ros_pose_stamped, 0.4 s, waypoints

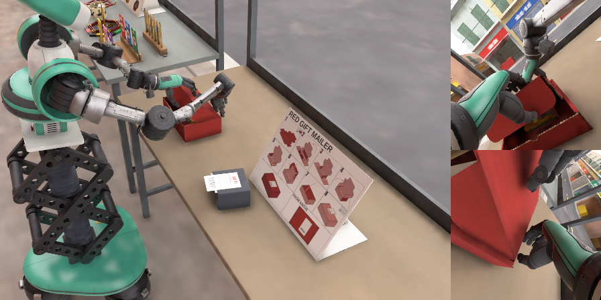R 626 -75 69, 22 0 -97, 0 100 0, 29, tips 15 25 124, 21 68 125, 4 69 126, -13 69 122, -27 71 109. L 488 -52 155, 48 1 -88, -88 8 -48, 63, tips 15 -7 124, 21 -85 126, 4 -86 126, -12 -87 122, -27 -89 109. Base. Camera -48 -1544 1111, 34 72 -61, 90 -43 0
right_pose: {position: {x: 0.6264, y: -0.0746, z: 0.0690}, orientation: {x: 0.000, y: 0.994, z: -0.001, w: 0.113}}
right_gripper: {position: 0.0285}
right_thumb: {thumb_x: 0.0151, thumb_y: 0.0250, thumb_z: 0.1245}
right_index: {index_x: 0.0207, index_y: 0.0685, index_z: 0.1255}
right_middle: {middle_x: 0.0041, middle_y: 0.0686, middle_z: 0.1256}
right_ring: {ring_x: -0.0126, ring_y: 0.0690, ring_z: 0.1216}
right_little: {little_x: -0.0272, little_y: 0.0709, little_z: 0.1090}
left_pose: {position: {x: 0.4882, y: -0.0523, z: 0.1550}, orientation: {x: -0.659, y: 0.711, z: -0.166, w: 0.183}}
left_gripper: {position: 0.0633}
left_thumb: {thumb_x: 0.0147, thumb_y: -0.0072, thumb_z: 0.1241}
left_index: {index_x: 0.0209, index_y: -0.0854, index_z: 0.1255}
left_middle: {middle_x: 0.0044, middle_y: -0.0856, middle_z: 0.1257}
left_ring: {ring_x: -0.0125, ring_y: -0.0866, ring_z: 0.1218}
left_little: {little_x: -0.0274, little_y: -0.0887, little_z: 0.1094}
base: {forward: 0.0000, left: 0.0000, turn_left: 0.000}

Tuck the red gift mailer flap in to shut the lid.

right_pose: {position: {x: 0.6267, y: -0.0747, z: 0.0687}, orientation: {x: 0.000, y: 0.994, z: -0.001, w: 0.113}}
right_gripper: {position: 0.0284}
right_thumb: {thumb_x: 0.0153, thumb_y: 0.0244, thumb_z: 0.1243}
right_index: {index_x: 0.0207, index_y: 0.0688, index_z: 0.1248}
right_middle: {middle_x: 0.0041, middle_y: 0.0693, middle_z: 0.1253}
right_ring: {ring_x: -0.0127, ring_y: 0.0695, ring_z: 0.1216}
right_little: {little_x: -0.0272, little_y: 0.0707, little_z: 0.1090}
left_pose: {position: {x: 0.4987, y: -0.0516, z: 0.1453}, orientation: {x: -0.666, y: 0.719, z: -0.132, w: 0.146}}
left_gripper: {position: 0.0632}
left_thumb: {thumb_x: 0.0153, thumb_y: -0.0072, thumb_z: 0.1246}
left_index: {index_x: 0.0208, index_y: -0.0849, index_z: 0.1254}
left_middle: {middle_x: 0.0044, middle_y: -0.0853, middle_z: 0.1257}
left_ring: {ring_x: -0.0124, ring_y: -0.0860, ring_z: 0.1219}
left_little: {little_x: -0.0275, little_y: -0.0898, little_z: 0.1093}
